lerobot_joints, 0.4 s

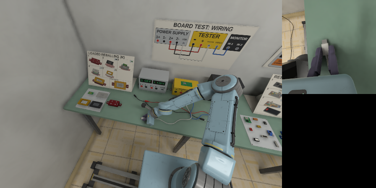R joints 21 72 51 126 -140 10 -137, 420 257 15, -4 66 -75, 100 6 0, 16. Torso joints 524. Base. Camera 16 200 749, 64 13 -76, 20 -98 0
{"j1.pos": 20.6, "j2.pos": 71.8, "j3.pos": 50.6, "j4.pos": 125.8, "j5.pos": -140.5, "j6.pos": 9.8, "j7.pos": -136.5, "grip.pos": 22, "t1.pos": 524.4, "forward.pos": 0.0, "left.pos": 0.0, "turn_left.pos": 0.0}

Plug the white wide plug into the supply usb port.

{"j1.pos": 25.8, "j2.pos": 71.4, "j3.pos": 59.3, "j4.pos": 130.4, "j5.pos": -141.7, "j6.pos": 22.5, "j7.pos": -131.9, "grip.pos": 0, "t1.pos": 524.3, "forward.pos": 0.0, "left.pos": -0.2, "turn_left.pos": 0.0}
